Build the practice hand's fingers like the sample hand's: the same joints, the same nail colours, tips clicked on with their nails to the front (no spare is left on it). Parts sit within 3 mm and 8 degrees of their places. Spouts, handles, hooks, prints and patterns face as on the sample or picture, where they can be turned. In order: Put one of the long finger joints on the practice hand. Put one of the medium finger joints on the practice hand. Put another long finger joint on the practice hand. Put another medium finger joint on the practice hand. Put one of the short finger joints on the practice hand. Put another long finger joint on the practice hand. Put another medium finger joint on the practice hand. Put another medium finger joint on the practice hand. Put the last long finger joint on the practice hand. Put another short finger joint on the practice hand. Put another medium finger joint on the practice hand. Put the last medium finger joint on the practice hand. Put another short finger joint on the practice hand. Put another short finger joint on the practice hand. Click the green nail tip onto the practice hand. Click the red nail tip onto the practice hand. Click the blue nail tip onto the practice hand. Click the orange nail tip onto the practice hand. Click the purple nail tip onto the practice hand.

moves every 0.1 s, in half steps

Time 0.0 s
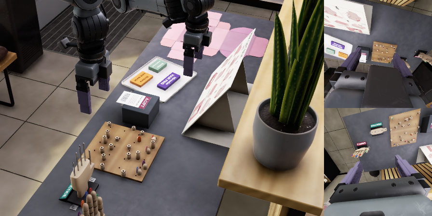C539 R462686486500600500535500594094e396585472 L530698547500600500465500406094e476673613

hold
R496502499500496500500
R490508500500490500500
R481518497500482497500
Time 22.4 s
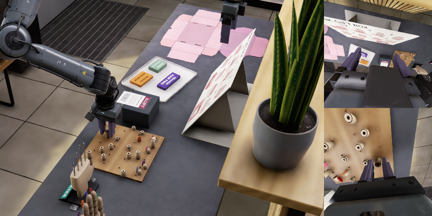C539 R459782559500600500406500535027e397674536 L564698596500600500465500406094e510673663

hold
hold
hold
hold
hold
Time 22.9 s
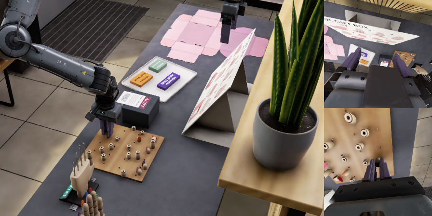C539 R459782559500600500406500535014e397674536 L564698596500600500465500406094e510673663

R500496500
R501484498
R499468494
R495446478
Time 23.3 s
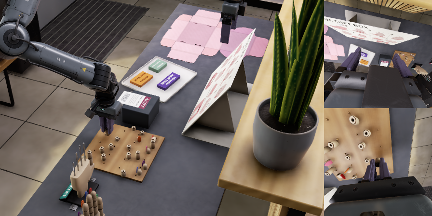C539 R459777558500600500406500535014e396672535 L564698596500600500465500406094e510673663

R490428458
R487422440
R487426432
R484430425
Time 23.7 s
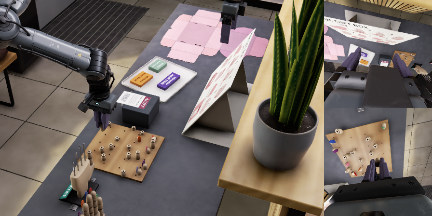C539 R456760545500600500406500535014e394656526 L564698596500600500465500406094e510673663

R484434422
R484436419
R482438418
R482440415
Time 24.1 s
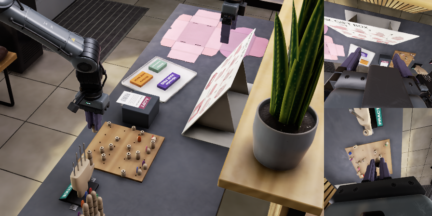C539 R452746527500600500406500535014e396631518 L564698596500600500465500406094e510673663

R483442413
R483446413
R484452416
R485466430
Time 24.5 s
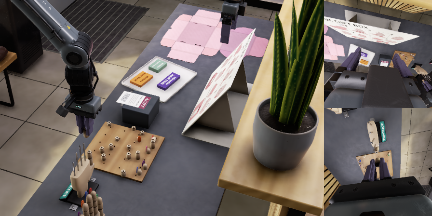C539 R449736510500600500406500535014e403608517 L564698596500600500465500406094e510673663

R488480449
R493494471
R497502485
hold
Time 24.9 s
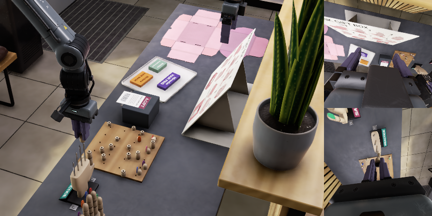C539 R447733502500600500406500535014e403605517 L564698596500600500465500406094e510673663

hold
hold
R500506500
R500514500
R500526500
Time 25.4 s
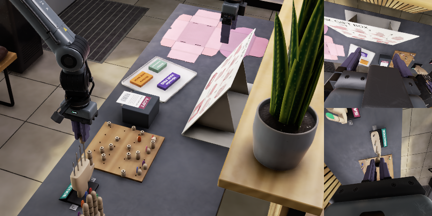C539 R447735502500600500406500535014e403607517 L564698596500600500465500406094e510673663

R500538500
R500554500
R501566498
R500564497
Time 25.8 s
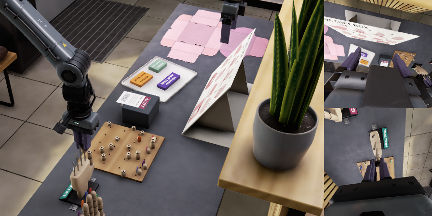C539 R447746502500600500406500535014e398623517 L564698596500600500465500406094e510673663

R498552499
R500534500
R500518500
hold
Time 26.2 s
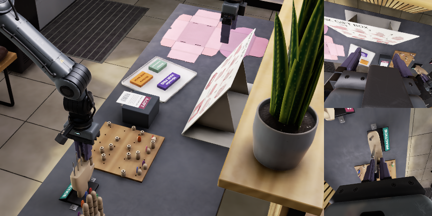C539 R447754502500600500406500535014e395635519 L564698596500600500465500406094e510673663

R500502500
hold
hold
R500502500500500500513
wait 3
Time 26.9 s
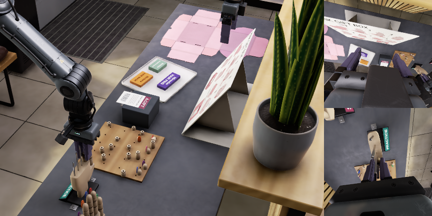C539 R447755502500600500406500535022e395636519 L564698596500600500465500406094e510673663

hold
hold
R500490500
R498476499
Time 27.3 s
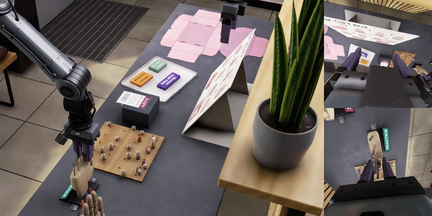C539 R447754502500600500406500535027e395635519 L564698596500600500465500406094e510673663

R500454497
R501434498
R504432501e546388489
R511446506
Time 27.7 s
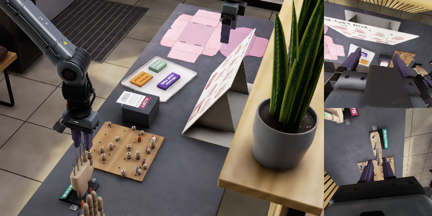C539 R448741502500600500406500535027e402614516 L564698596500600500465500406094e510672663

R524472512
R538498516
R543512515500500500500e458608507
R534520510e442650522
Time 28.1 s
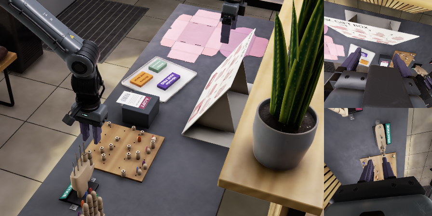C539 R455739504500600500406500535027e399622517 L564698596500600500465500406094e510673663

R528526510e464638527
R521530512e495598522
R528530510
R526532509
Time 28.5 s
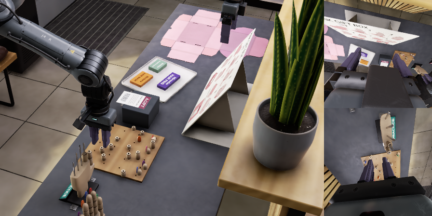C539 R461745507500600500406500535027e396646521 L564698596500600500465500406094e510673663

R534550512
R544576516
R550590521
R547590518
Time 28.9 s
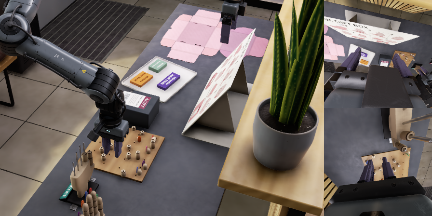C539 R470760510500600501406500535027e404663526 L564698596500600500465500406094e510673663

R534576512
R524560509
R513538503
R507520501
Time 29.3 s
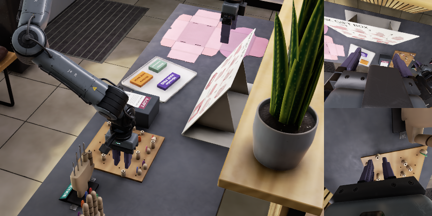C539 R475774512500600501406500535027e412673531 L564698596500600500465500406094e510673663

hold
R500502500
hold
hold
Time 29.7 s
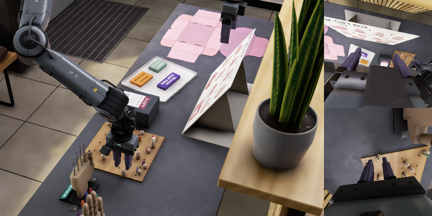C539 R476775512500600500406500535027e412673531 L564698596500600500465500406094e510673663

R500514500
R500530500
R499538502
R500540500
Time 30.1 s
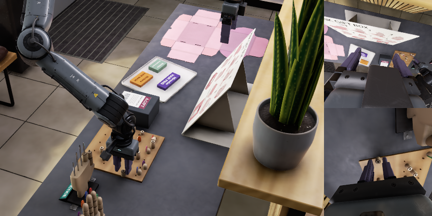C539 R476781512500600500406500535027e414675533 L564698596500600500465500406094e510673663

R500530500
R500514500
R500506500
R500502500
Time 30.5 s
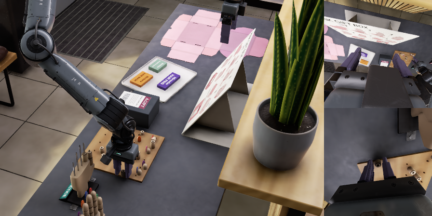C539 R476785512500600500406500535027e416677534 L564698596500600500465500406094e510673663

hold
R500498500500500500473
hold
hold
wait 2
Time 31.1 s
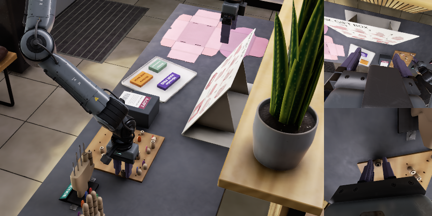C539 R476785512500600500406500535027e416677534 L564698596500600500465500406094e510673663

hold
hold
hold
R500498500
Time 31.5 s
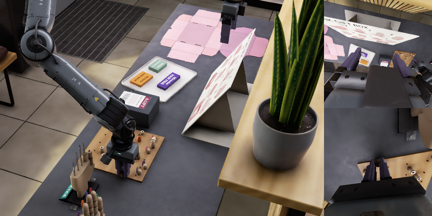C539 R476785512500600500406500535015e416677534 L564698596500600500465500406094e510673663

R500488500
R498470499
R493444496
R487422494
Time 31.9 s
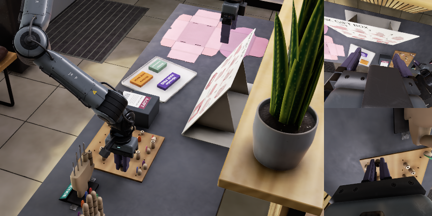C539 R475775512500600500406500535015e413674532 L564698596500600500465500406094e510673663

R478412492
R472408490
R465410486
R457412483e454430474
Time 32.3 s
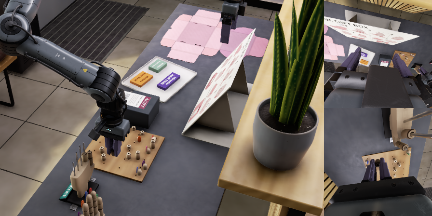C539 R468755509500600500406500535015e403661525 L564698596500600500465500406094e510673663

R450416482
R446424481
R456444481e478386474
R467464486e507378472
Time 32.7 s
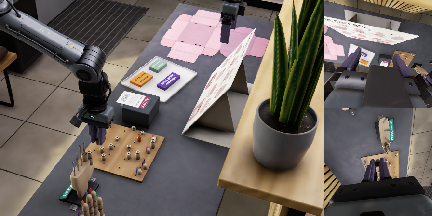C539 R458741505500600500406500535015e395639520 L563698596500600500465500406094e510673663

R475474490e540356471
R474476491e557358482
R468480489
R462488487
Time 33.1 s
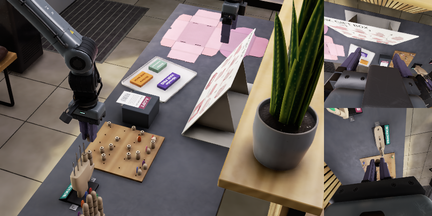C539 R452736504500600500406500535015e404611516 L564698596500600500465500406094e510672663

R466496488
R481500492
R493502496
hold
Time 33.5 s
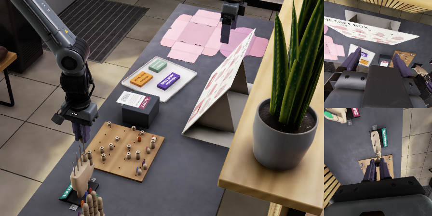C539 R447736502500600500406500535015e404606516 L564698596500600500465500406094e510672663

hold
hold
R500506500
R500514500
R500526500
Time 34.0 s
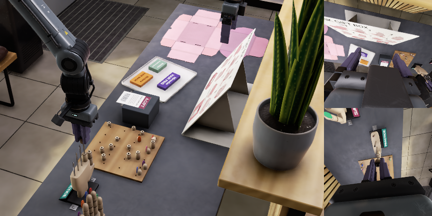C539 R447737502500600500406500535015e404608516 L564698596500600500465500406094e510672663

R500536500
R500546500
R500546500
R498534499
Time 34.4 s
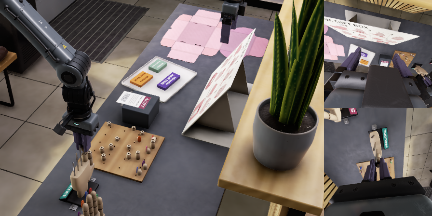C539 R447745502500600500406500535014e399622517 L564698596500600500465500406094e510672663

R498518499
hold
hold
R497504500500500500513
hold
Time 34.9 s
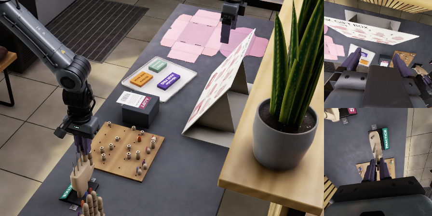C539 R447748502500600500406500535014e397626517 L564698596500600500465500406094e510672663

hold
hold
R503498500
R503482500
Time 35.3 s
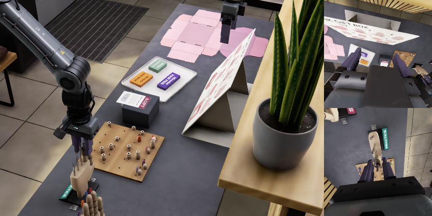C539 R447749502500600500406500535027e397627517 L564698596500600500465500406094e510672663

R502466501
R503454500
R503452505
R511470525e520456501
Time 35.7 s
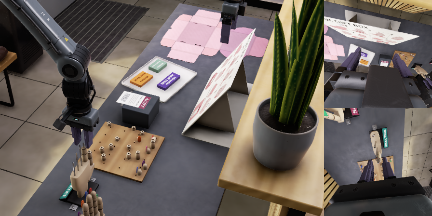C539 R448740502500600500406500535027e403611516 L564698596500600500465500406094e510672663

R520496545
R525514554
R528520554
R526522553e454606511
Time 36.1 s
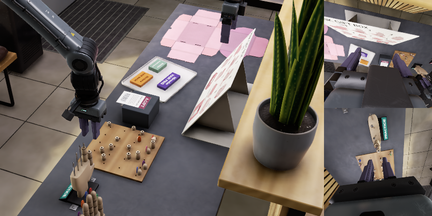C539 R453741513500600500406500535027e402618516 L564698596500600500465500406094e510673663

R528528560e441646527
R535534571
R540540580
R546544582
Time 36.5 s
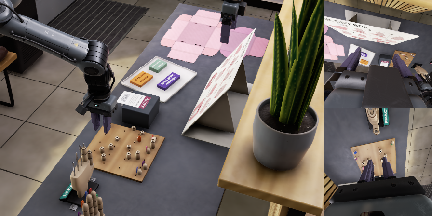C539 R460748528500600500406500535027e394648522 L563698596500600500465500406094e510672663

R548548586
R544550588e543584530
R543550585e545572530
R543550583
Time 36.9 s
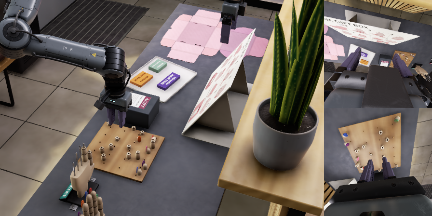C539 R470759547500600500406500535027e403668530 L564698596500600500465500406094e510673663

R542550584
R540552583
R537548572
R528538557
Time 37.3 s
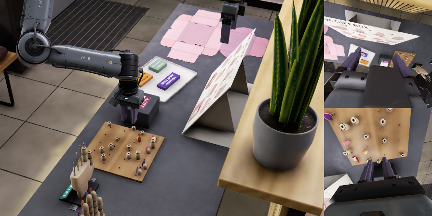C539 R479771565500600500406500535027e412682540 L564698596500600500465500406094e510673663

R519528537
R507516519
R502508507
hold
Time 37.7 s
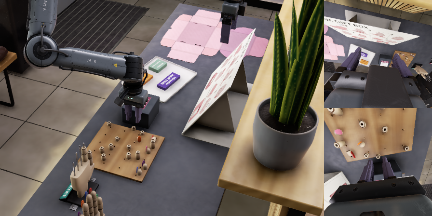C539 R482775571500600500406500535027e415686544 L564698596500600500465500406094e510673663

R500500500
hold
hold
hold
R500516500
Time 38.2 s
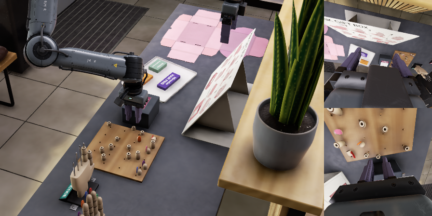C539 R482775570500600500406500535027e415686544 L564698596500600500465500406094e510673663

R500534500
R500546500
R500548500
R500536500
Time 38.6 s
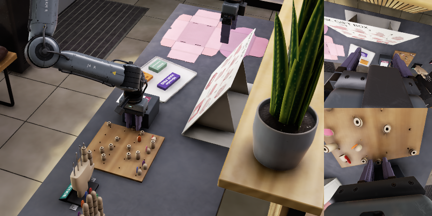C539 R482785571500600500406500535027e415688546 L564698596500600500465500406094e510673663

R500518500
hold
hold
R500500500500500500473
hold
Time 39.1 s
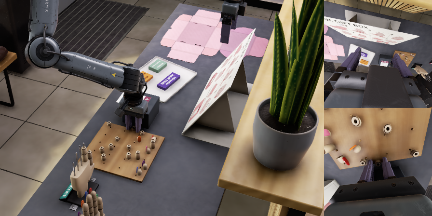C539 R482786570500600500406500535027e415688546 L564698596500600500465500406094e510673663

hold
hold
hold
hold
R500498500
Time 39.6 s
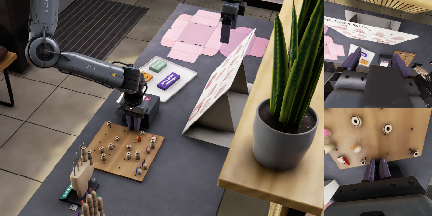C539 R482786570500600500406500535015e415688546 L564698596500600500465500406094e510673663

R498486499
R495470493
R486452473
R476440451
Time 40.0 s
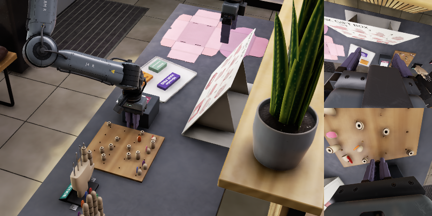C539 R481780568500600500406500535015e413686543 L564698596500600500465500406094e510673663

R467436433
R462436424
R458438419
R458442419
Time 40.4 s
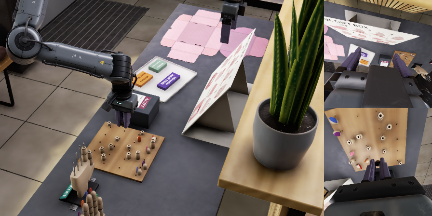C539 R473766552500600500406500535015e405673533 L564698596500600500465500406094e510673663

R458444419
R458444419
R458446416
R457448415
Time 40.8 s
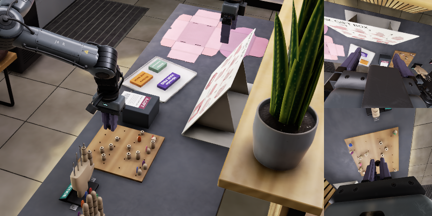C539 R463753534500600500406500535015e397653523 L564698596500600500465500406094e510673663

R455448413
R457450415
R459452414
R461458418
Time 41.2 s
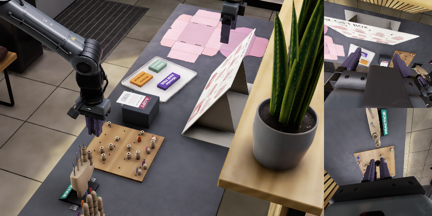C539 R455743517500600500406500535015e398623517 L563698596500600500465500406094e510673663

R465468429
R471480447
R481492469
R493500484
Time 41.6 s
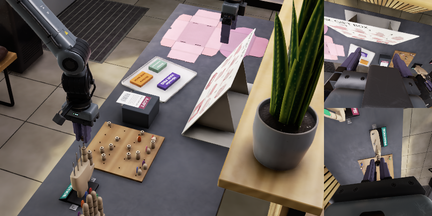C539 R448737503500600501406500535015e403609516 L564698596500600500465500406094e510673663

R497504495
hold
hold
hold
R500504500
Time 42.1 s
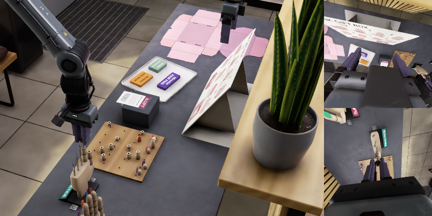C539 R447737502500600500406500535015e402610516 L564698596500600500465500406094e510673663

R500510500
R500516500
R500518500
R500522500
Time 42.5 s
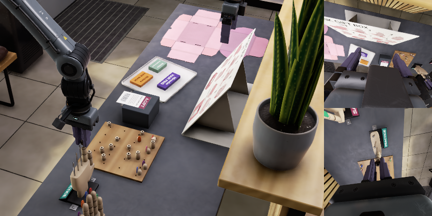C539 R447740502500600501406500535015e401614516 L564698596500600500465500406094e510673663

R500524500
R500518500
R500510500
hold
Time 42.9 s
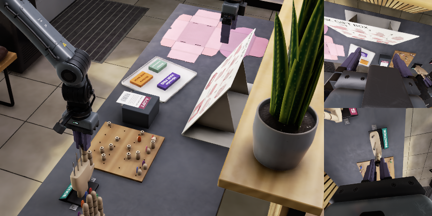C539 R447744502500600500406500535015e399619516 L564698596500600500465500406094e510673663

hold
R500504500500500500512
hold
hold
hold
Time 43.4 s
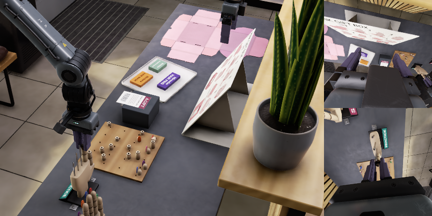C539 R447744502500600501406500535015e399620516 L564698596500600500465500406094e510673663

hold
hold
R500496500
R500484500
